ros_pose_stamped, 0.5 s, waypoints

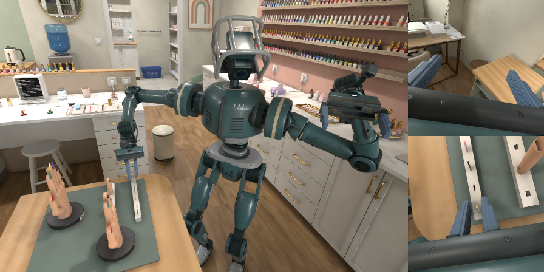R 397 -279 51, 39 42 -82, 74 -67 0, 18. L 378 423 444, 97 11 -23, 10 -99 -2, 110. Base. Camera 957 333 652, -79 -40 -46, -47 88 3
right_pose: {position: {x: 0.3972, y: -0.2787, z: 0.0508}, orientation: {x: -0.872, y: -0.387, z: -0.276, w: 0.121}}
right_gripper: {position: 0.0183}
left_pose: {position: {x: 0.3776, y: 0.4232, z: 0.4437}, orientation: {x: -0.783, y: -0.034, z: -0.620, w: 0.041}}
left_gripper: {position: 0.1100}
base: {forward: 0.0000, left: 0.0000, turn_left: 0.000}

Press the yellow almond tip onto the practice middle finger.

right_pose: {position: {x: 0.3972, y: -0.2787, z: 0.0510}, orientation: {x: -0.872, y: -0.387, z: -0.276, w: 0.121}}
right_gripper: {position: 0.0003}
left_pose: {position: {x: 0.3776, y: 0.4231, z: 0.4436}, orientation: {x: -0.783, y: -0.034, z: -0.620, w: 0.041}}
base: {forward: 0.0001, left: 0.0000, turn_left: 0.000}
